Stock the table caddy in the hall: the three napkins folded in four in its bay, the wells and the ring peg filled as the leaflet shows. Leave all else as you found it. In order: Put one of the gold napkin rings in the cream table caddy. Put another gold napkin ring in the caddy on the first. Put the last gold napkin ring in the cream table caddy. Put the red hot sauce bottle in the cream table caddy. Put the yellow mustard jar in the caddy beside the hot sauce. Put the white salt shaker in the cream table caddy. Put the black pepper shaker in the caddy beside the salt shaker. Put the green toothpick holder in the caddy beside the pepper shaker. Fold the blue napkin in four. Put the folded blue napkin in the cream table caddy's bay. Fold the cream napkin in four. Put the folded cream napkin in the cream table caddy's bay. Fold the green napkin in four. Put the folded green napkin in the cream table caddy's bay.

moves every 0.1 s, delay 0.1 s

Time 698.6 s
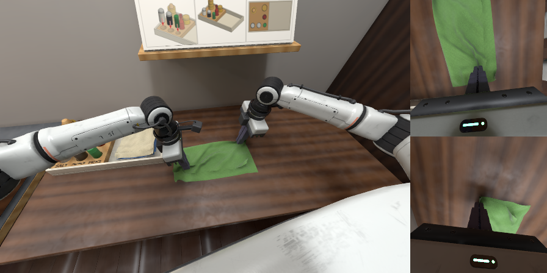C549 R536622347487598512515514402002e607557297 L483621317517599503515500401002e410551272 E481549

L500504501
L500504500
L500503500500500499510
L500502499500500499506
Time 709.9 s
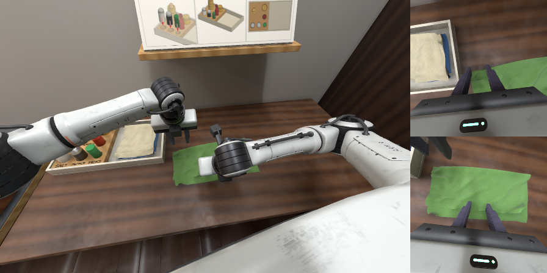C549 R509622315494591542599500514044e586567306 L476611340496596528599500514043e419548276 E481549

R500501500
hold
R500501500
R500501501
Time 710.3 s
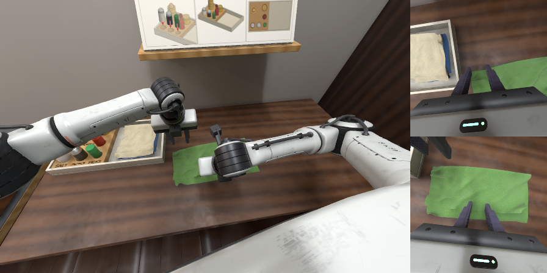C549 R509622315494591542599500514038e586567306 L476611340496596528599500514043e419547276 E481549

hold
R500501500500500500494
R500501500
hold
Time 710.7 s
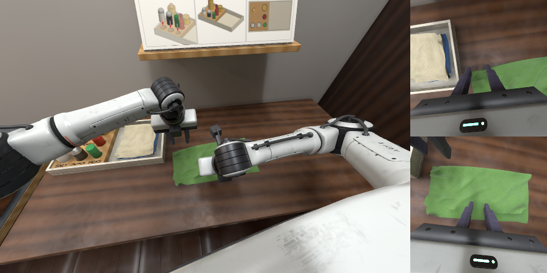C549 R509623315494591542599500514032e586567306 L476611340496596528599500514043e419547276 E481549

R500501501
R500501501500500500495
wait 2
R500502501
R500502501500500500494
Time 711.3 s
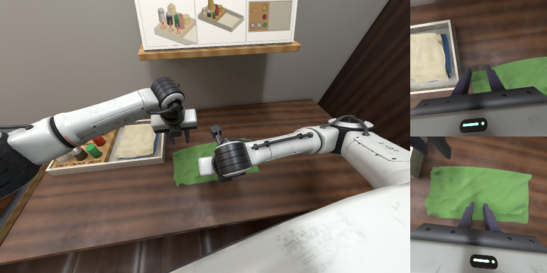C549 R509623316494590542599500514027e586567306 L476611340496596528599500514043e419548276 E481549

hold
R501502500500500500494
hold
R500502500499500499494
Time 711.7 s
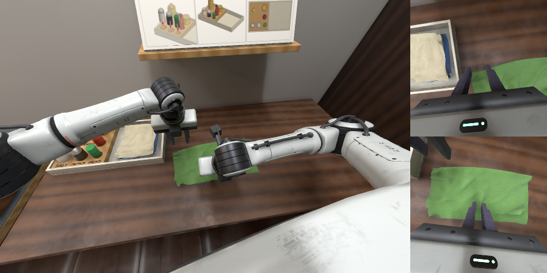C549 R509623316494590542599500514016e586567306 L476611340496596528599500514043e419548276 E481549

hold
R500502500500500500497
hold
R501502500500500500495
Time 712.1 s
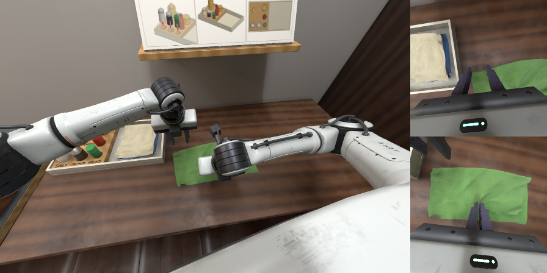C549 R509623316494591542599500514006e586567306 L476611340496596528599500514043e419548276 E481549

hold
hold
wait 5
R500499499
R501498498
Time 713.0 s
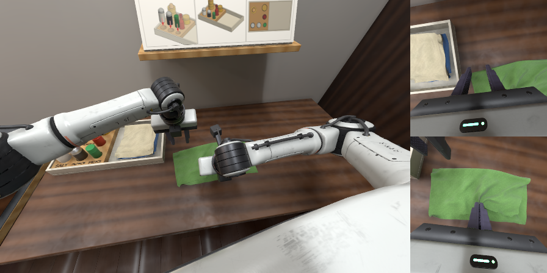C549 R509623316494591542599500514002e586567306 L476611340496596528599500514043e419547276 E481549

R500494497
R501490495
R502490493
R502492493
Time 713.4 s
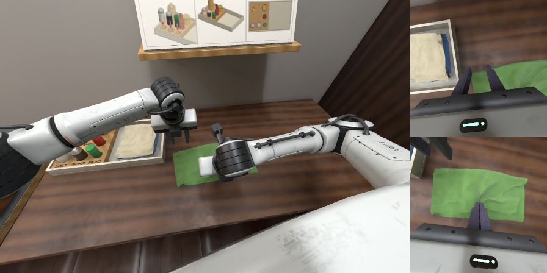C549 R510620314494590542599500514002e586566306 L476611340496596528599500514043e419547276 E481549

R502494494
R501496496
R501498498
hold
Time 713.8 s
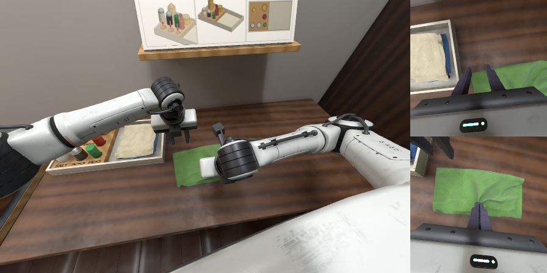C549 R510617312494590542599500514002e585566307 L476611340496596528599500514043e419547276 E481549

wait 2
R500503499
R500505499
R500508499
R500510498
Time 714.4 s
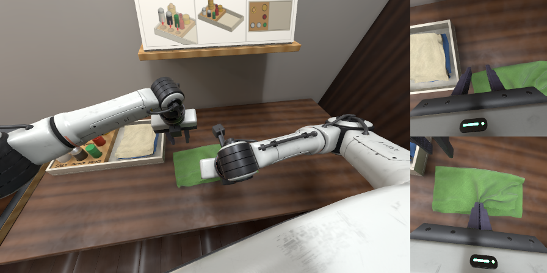C549 R510618311494591542599500514002e585567306 L476611340496596528599500514043e419547276 E481549

R500508498
R500505499
R500503500
hold
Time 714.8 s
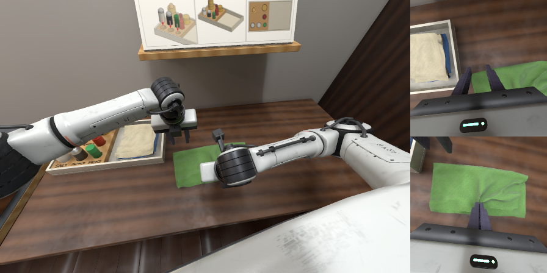C549 R510622311494590542599500514002e586568305 L476611340496596528599500514043e419548276 E481549

hold
hold
R500501499
R500501498
R500501499
